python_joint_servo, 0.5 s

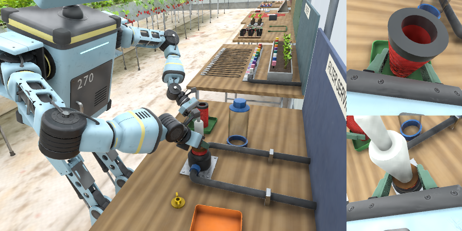R joints 93 32 -100 90 -92 26 -17, 543 -21 110, 26 68 -69, 94 -35 1, 56. L joints 89 60 -123 114 -23 -45 -69, 477 278 35, 79 -20 -58, -25 -97 -1, 68. Torso joints 465. Base. Camera 764 -762 648, -35 81 -47, 93 36 -7
right.servo_j([1.617, 0.560, -1.742, 1.575, -1.605, 0.458, -0.300])
right.gripper.move(0.056)
left.servo_j([1.547, 1.039, -2.148, 1.984, -0.399, -0.782, -1.199])
left.gripper.move(0.068)
torso.move(0.465)
base.move(0.000, 0.000, 0.000)

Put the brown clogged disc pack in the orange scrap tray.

right.servo_j([1.758, 0.608, -1.703, 1.692, -1.578, 0.568, -0.199])
right.gripper.move(0.047)
left.servo_j([1.511, 1.022, -2.139, 1.952, -0.432, -0.782, -1.172])
